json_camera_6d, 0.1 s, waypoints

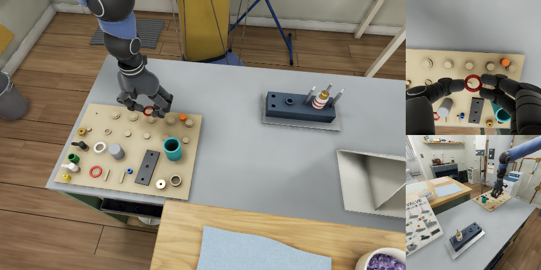R -169 -76 743, 2 49 87, 99 12 -9, 27, tips 0 -27 159, 15 23 160, -15 23 160. Base. Camera 704, -2 -48 -88
{"arm": {"position": [-0.169, -0.076, 0.743], "rotation": [0.154, -0.865, 0.477, 0.988, 0.125, -0.093], "gripper": 0.027, "thumb": [0.000, -0.027, 0.159], "index": [0.015, 0.023, 0.160], "middle": [-0.015, 0.023, 0.160]}, "base": [0.000, 0.000, 0.000]}

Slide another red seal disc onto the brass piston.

{"arm": {"position": [-0.069, -0.095, 0.728], "rotation": [-0.125, -0.865, 0.486, 0.992, -0.124, 0.035], "gripper": 0.013, "thumb": [0.000, -0.022, 0.157], "index": [0.015, 0.018, 0.159], "middle": [-0.015, 0.019, 0.159]}, "base": [0.000, 0.000, 0.001]}
